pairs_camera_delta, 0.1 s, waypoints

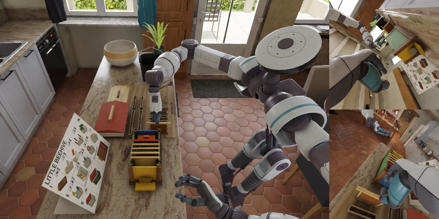R -44 61 1258, -1 75 66, -3 66 -75, 10, tips 24 37 134, 26 79 136, 9 55 93. L 62 335 882, -97 -19 -18, -1 71 -70, 26, tips 21 -35 153, 29 -81 154, 6 -81 155. Base. Camera 1986, 2 -75 -66

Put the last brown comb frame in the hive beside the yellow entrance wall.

R: position x=+3 y=-1 z=+18 rotation rx=+2.2 ry=+3.3 rz=-0.5 grip=-1 thumb thumb_x=+0 thumb_y=+0 thumb_z=+0 index index_x=+0 index_y=-1 index_z=+0 middle middle_x=+0 middle_y=+0 middle_z=+0 | L: position x=-1 y=+0 z=-1 rotation rx=+0.3 ry=-0.3 rz=+0.5 grip=+1 thumb thumb_x=+0 thumb_y=+1 thumb_z=+1 index index_x=+0 index_y=+1 index_z=+0 middle middle_x=+0 middle_y=+0 middle_z=+0 | base forward=+0 left=+1 turn_left=+0.0
